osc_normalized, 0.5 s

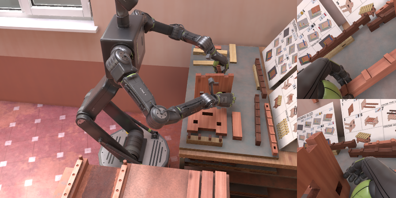R 565 -33 864, -3 83 -56, 100 3 0, 47, tips 14 16 124, 21 77 126, 3 77 125, -12 78 121, -28 79 109. L 542 168 873, 1 1 -100, -100 -10 -1, 16, tips 12 -30 124, 23 -62 125, 6 -61 125, -10 -43 55, -22 -42 51. Base. Camera 419 -1382 1972, -16 74 -65, 98 17 -4

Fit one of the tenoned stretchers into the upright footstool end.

[-0.001, 0.005, 0.003, 0.000, 0.000, 0.000, 0.08, 0.003, 0.006, -0.001, 0.007, -0.002, -0.008, 0.000, 0.000, 0.000, 0.000, 0.000, 0.000, 0.000, 0.000, 0.000, 0.010, -0.064, 0.000, 0.000, 0.000, 0.000, 0.98, 0.024, -0.093, -0.058, -0.008, 0.042, -0.016, 0.001, 0.047, -0.028, 0.000, 0.000, 0.000, 0.000, 0.000, 0.000, 0.000, 0.000, 0.000]
